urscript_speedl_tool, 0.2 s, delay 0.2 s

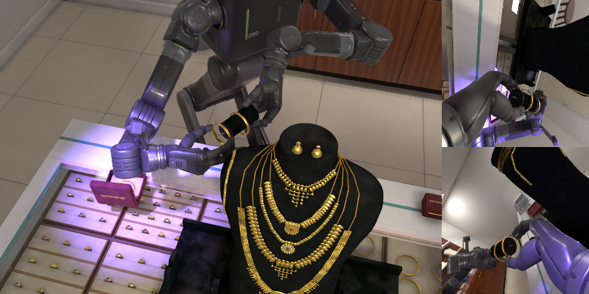R 3 849 820, 70 1 71, 71 0 -70, 54, tips 15 12 125, 24 81 125, 6 81 125, -10 41 60, -22 41 55. L 80 846 898, -69 0 -72, -36 -87 35, 36, tips 15 -21 124, 24 -72 125, 7 -72 125, -10 -43 56, -22 -42 51. Camera 1111, 1 73 68, 100 -1 0

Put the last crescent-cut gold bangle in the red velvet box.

speedl(in_tool([-0.117, -0.111, -0.074, -0.25, -0.97, 0.02]), a=5) # right
rq_move(151) # right
set_thumb([0.000, 0.000, 0.000]) # right
set_index([0.000, 0.000, 0.000]) # right
set_middle([0.000, 0.000, 0.000]) # right
set_ring([0.000, 0.000, 0.000]) # right
set_little([0.000, 0.000, 0.000]) # right
speedl(in_tool([-0.001, 0.001, 0.001, 0.00, 0.00, 0.00]), a=5) # left
rq_move(199) # left
set_thumb([0.000, 0.000, 0.000]) # left
set_index([0.000, 0.000, 0.000]) # left
set_middle([0.000, 0.000, 0.000]) # left
set_ring([0.000, 0.000, 0.000]) # left
set_little([0.000, 0.000, 0.000]) # left
